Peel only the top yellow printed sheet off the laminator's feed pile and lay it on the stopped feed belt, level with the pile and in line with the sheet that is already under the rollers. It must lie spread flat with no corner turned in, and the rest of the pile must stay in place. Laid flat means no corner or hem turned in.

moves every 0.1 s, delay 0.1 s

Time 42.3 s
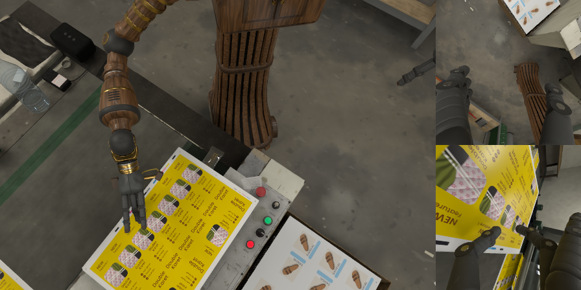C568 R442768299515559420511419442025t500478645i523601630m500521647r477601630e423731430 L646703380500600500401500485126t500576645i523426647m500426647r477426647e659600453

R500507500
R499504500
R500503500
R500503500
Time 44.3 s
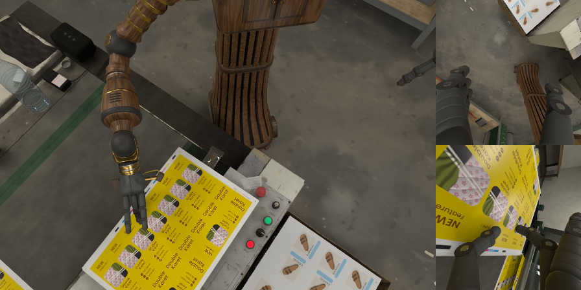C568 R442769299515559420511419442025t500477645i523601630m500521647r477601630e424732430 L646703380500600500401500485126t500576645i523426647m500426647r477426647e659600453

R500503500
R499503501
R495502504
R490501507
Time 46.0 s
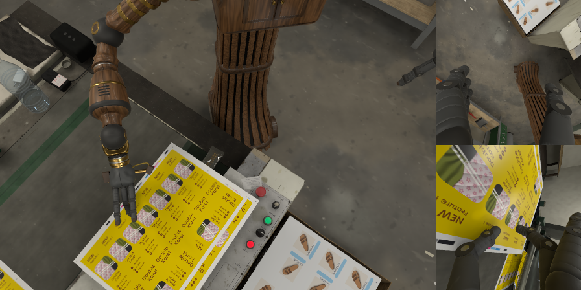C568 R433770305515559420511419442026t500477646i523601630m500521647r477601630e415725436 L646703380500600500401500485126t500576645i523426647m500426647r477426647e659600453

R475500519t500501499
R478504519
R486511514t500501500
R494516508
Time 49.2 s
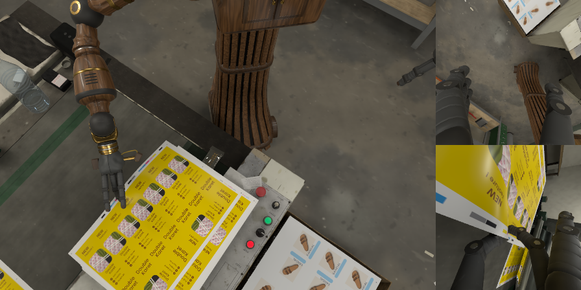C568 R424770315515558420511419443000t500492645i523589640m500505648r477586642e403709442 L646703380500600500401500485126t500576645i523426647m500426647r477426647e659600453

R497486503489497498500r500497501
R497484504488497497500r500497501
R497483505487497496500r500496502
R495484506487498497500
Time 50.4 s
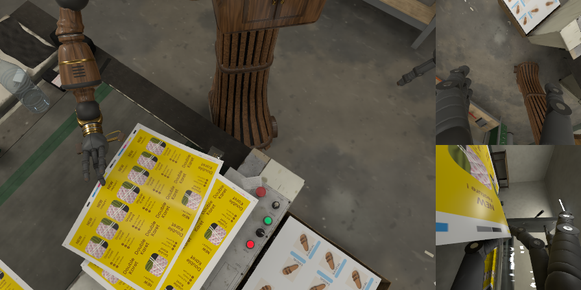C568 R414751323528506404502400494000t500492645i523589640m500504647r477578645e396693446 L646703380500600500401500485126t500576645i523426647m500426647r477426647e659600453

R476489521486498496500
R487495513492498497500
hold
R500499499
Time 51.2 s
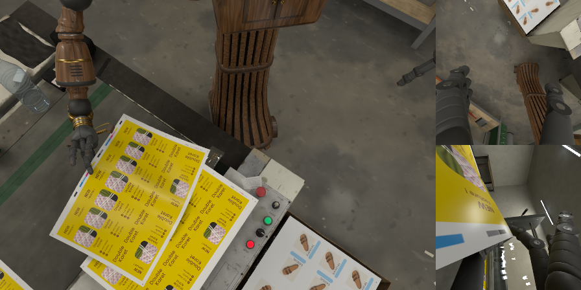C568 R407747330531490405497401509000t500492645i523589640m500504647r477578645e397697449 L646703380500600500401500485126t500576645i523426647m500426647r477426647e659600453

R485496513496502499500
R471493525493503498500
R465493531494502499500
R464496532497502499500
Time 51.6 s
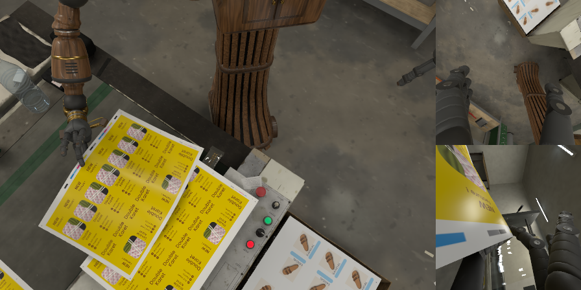C568 R397745339528483405495401516000t500492645i523589640m500504647r477578645e396691449 L646703380500600500401500485126t500576645i523426647m500426647r477426647e659600453

R465500532499503500500
R467505532500504500500
R469513531499505500500
R472521530499506500500
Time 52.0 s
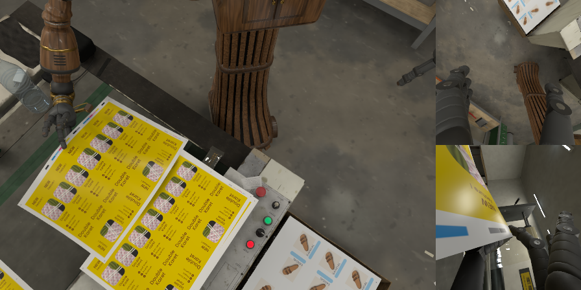C568 R382748352523483404496401517000t500492645i523589640m500504647r477578645e395689452 L646703380500600500401500485126t500576645i523426647m500426647r477426647e659600453

R479529525500505500500
R487537520502504500500
R495542513506503501500
R500541508510502501500
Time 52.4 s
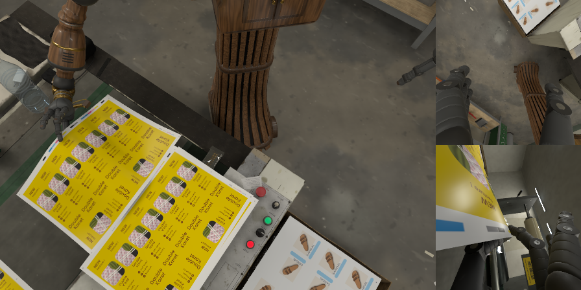C568 R375764361517487402498401513000t500492645i523589640m500504647r477578645e403706460 L645702381500600500401500485126t500576645i523426647m500426647r477426647e659600453

R502537505514501502500
R502534504517500503500
R502530504518500503500
R502527504518499503500
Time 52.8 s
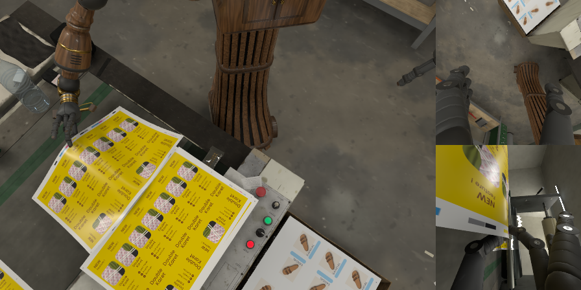C568 R376780363516510402502401490000t500492645i523589640m500504648r477578645e404708462 L646703380500600500401500485126t500576645i523426647m500426647r477426647e659600453

R502526503518498503500
R501525503519499504500
R499525504519499504500
R499526505518498503500t500522488
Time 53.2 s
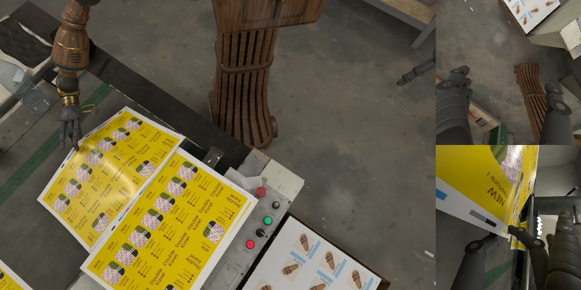C568 R377792365517537409507407463000t500493645i523589640m500504648r477578645e401704461 L646703380500600500401500485126t500576645i523426647m500426647r477426647e659600453

R496524507515499503500
R493522510512499503500
R492519512510499502500
R491514511507499501500
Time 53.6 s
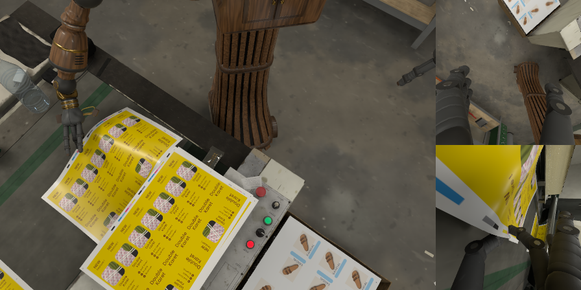C568 R374802369517555418511416447000t500493645i523589640m500504648r477578645e402706459 L646703380500600500401500485126t500576645i523426647m500426647r477426647e659600453

R494508507504500500500
hold
hold
hold
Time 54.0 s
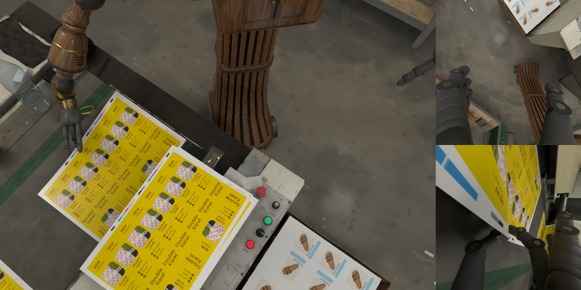C568 R373804371517557420511418444000t500493645i523589640m500504648r477578645e403707459 L646703380500600500401500485126t500576645i523426647m500426647r477426647e659600453

hold
hold
hold
hold
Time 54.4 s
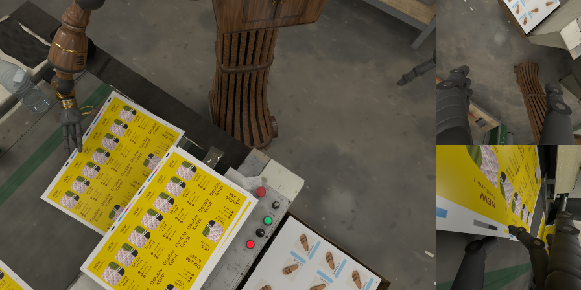C568 R373804371517557420511418444000t500493645i523589640m500504648r477578645e403707459 L646703380500600500401500485126t500576645i523426647m500426647r477426647e659600453

hold
hold
hold
hold
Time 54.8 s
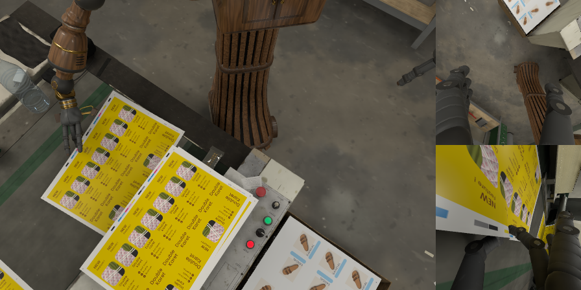C568 R373804371517557420511418444000t500493645i523589640m500504648r477578645e403707459 L646703380500600500401500485126t500576645i523426647m500426647r477426647e659600453

hold
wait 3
R501499499500503500500
R501499499500506500500
R501500499500507500500
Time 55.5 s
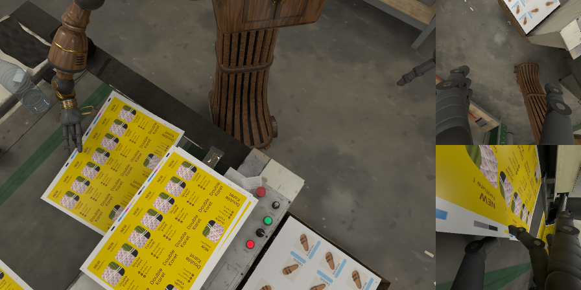C568 R373804371514557419510418443000t500493645i523589640m500504648r477578645e402706460 L646703380500600500401500485126t500576645i523426647m500426647r477426647e659600453

R501500499500507501500
R501499500500507501500
R501500500500507500500
R501500500
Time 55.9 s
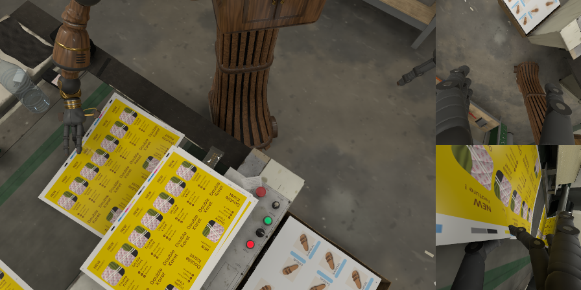C568 R373804371505557418504418443000t500493645i523589640m500504648r477578645e401704462 L646703380500600500401500485126t500576645i523426647m500426647r477426647e659600453

R501500500500502500500
hold
hold
hold
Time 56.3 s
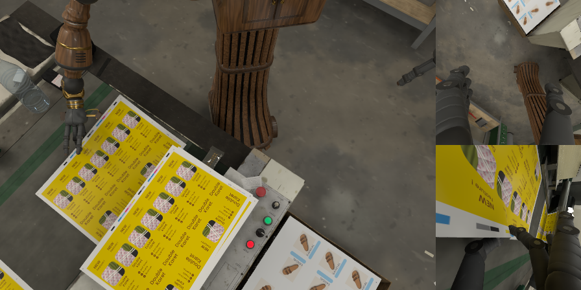C568 R373804370503557418502418443000t500493645i523589640m500504648r477578645e401703462 L646703380500600500401500485126t500576645i523426647m500426647r477426647e659600453

Rt500520489m500467478r500501499
R500499500t500510494i500504497m500481488r500510495
Rt500496499i500508494m500501496r500520488
Rt500489501m500512499r500518488
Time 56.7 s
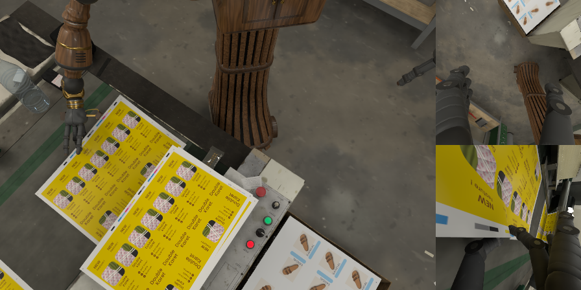C568 R373804370503557418502418443000t500492644i523590639m500505648r477583643e401703462 L646703380500600500401500485126t500576645i523426647m500426647r477426647e659600453

Rt500488501i500507495m500513499r500515489
Rt500489501m500512500r500509493
Rt500495500i500504497m500505500
Rt500499500i500505495m500501500
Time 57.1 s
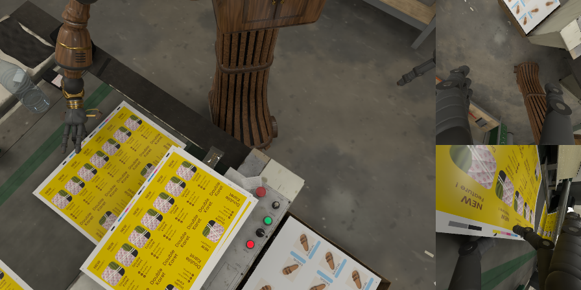C568 R373804370503557418502418443017t500482645i523597635m500517646r477601631e401703462 L646703380500600500401500485126t500576645i523426647m500426647r477426647e659600453

Ri500505495m500499501
hold
R499499501i500502498m500499500
R499499502
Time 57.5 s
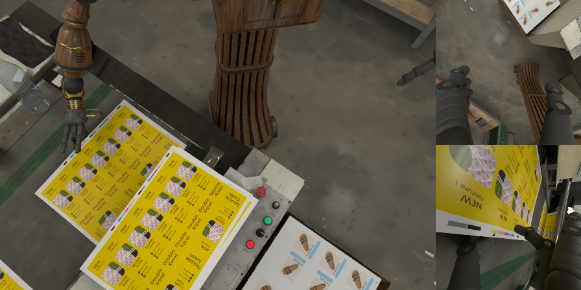C568 R373804370503557418502418443020t500481645i523598633m500518647r477603629e401703462 L646703380500600500401500485126t500576645i523426647m500426647r477426647e659600453

R497499504
R495499506i500502498
R493498510t500499500m500502500
R489498513
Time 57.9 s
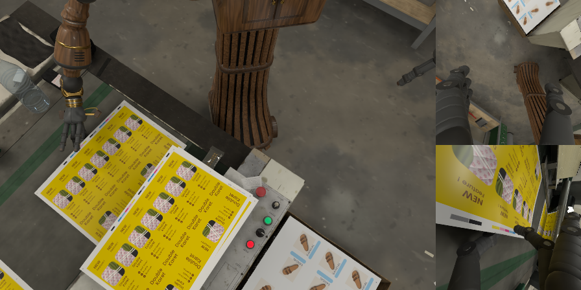C568 R372804372503557418502418443018t500481645i523596634m500517646r477603629e401702462 L646703380500600500401500485126t500576645i523426647m500426647r477426647e659600453

R487496514t500497500i500504497m500503500
R488491510
R490486504500499500500i500505496
R494482497499497500500i500504496
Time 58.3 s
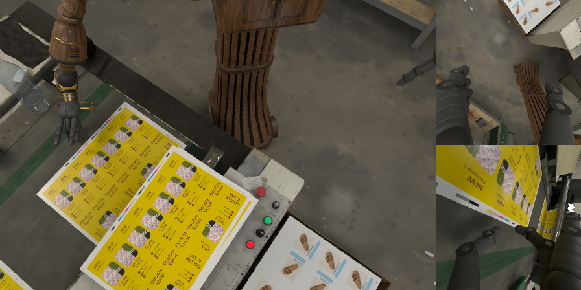C568 R366801377503557418502418443024t500478645i523598633m500520646r477603629e399697461 L646703380500600500401500485126t500576645i523426647m500426647r477426647e659600453

R498484493498496499500i500504496
R500491495
Ri500502498
hold
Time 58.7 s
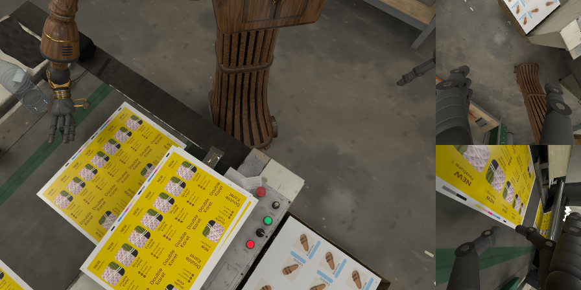C568 R365796375507556418504417444025t500478645i523599633m500520647r477603629e397693459 L646703380500600500401500485126t500576645i523426647m500426647r477426647e659600453

hold
hold
R507495490499497500500i500503498
R516490478498494500500
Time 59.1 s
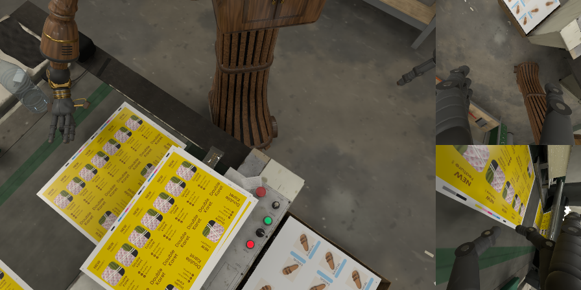C568 R365796376507556417504417444025t500478645i523597634m500520647r477603629e397693459 L646703380500600500401500485126t500576645i523426647m500426647r477426647e659600453

R524491470498492500500i500504496
R528495466498492500500i500504497
R529496463499494500500
R529496463499495500500
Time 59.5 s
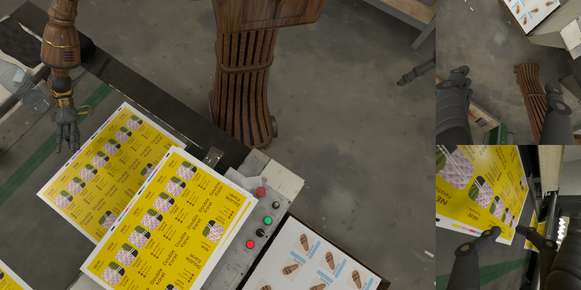C568 R377792361516553417510415448025t500478645i523601630m500520647r477603629e397695454 L646703380500600500401500485126t500576645i523426647m500426647r477426647e659600453

R530494464500495500500
R530492466500496500500
R532488468
R534485471
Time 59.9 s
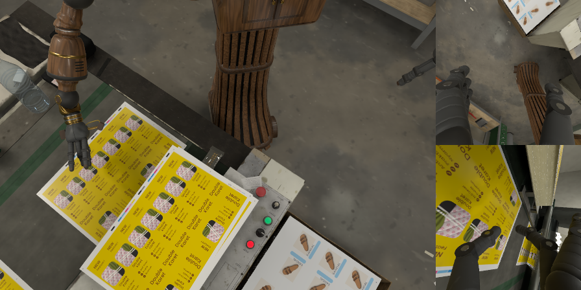C568 R390789345521553418514415449025t500478645i523602629m500520647r477603629e398699451 L646703380500600500401500485126t500576645i523426647m500426647r477426647e659600453

R536483474
R536482476501501500500
R537481478501503500500
R539481479501503500500
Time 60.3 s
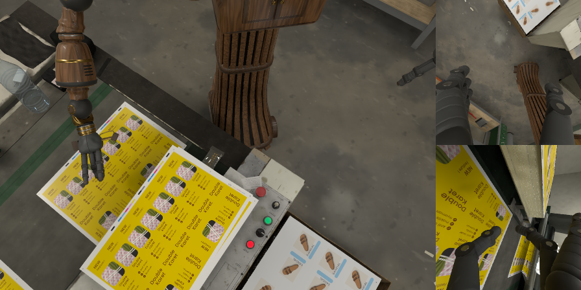C568 R406782334520554418513416448025t500478645i523602629m500520647r477603629e397696447 L646703380500600500401500485126t500576645i523426647m500426647r477426647e659600453

R540483480502504500500
R539484480502505500500
R535488483502505500500
R529492486502504500500
